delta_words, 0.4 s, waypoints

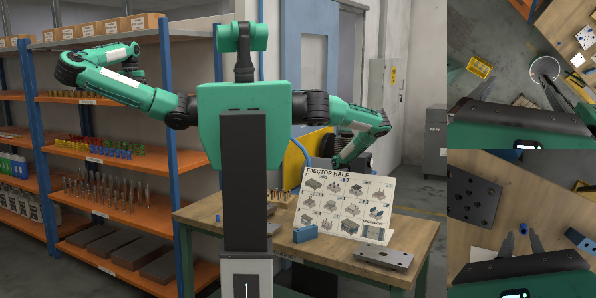R 578 713 1886, 0 100 0, 99 0 -11, 33. L -403 130 1686, 0 100 0, 100 0 -10, 110. Base. Camera 773, -1 22 98, 100 4 0

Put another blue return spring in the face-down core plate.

R right 2 down 6 near 3 ccw 1 L tipaway 0 B500500500
